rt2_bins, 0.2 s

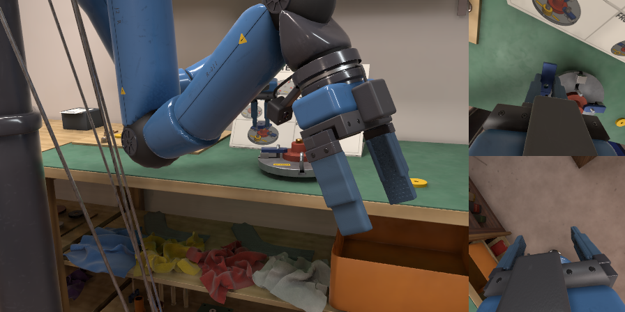R 197 -575 181, 14 -43 -89, -95 -31 0, 94. L 534 172 114, 11 11 -99, 80 -59 2, 25. Base. Camera -117 -852 337, 46 85 -26, 88 -48 -1

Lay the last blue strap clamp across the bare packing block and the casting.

0 128 128 128 128 128 128 0 151 95 128 128 130 133 255 128 128 128
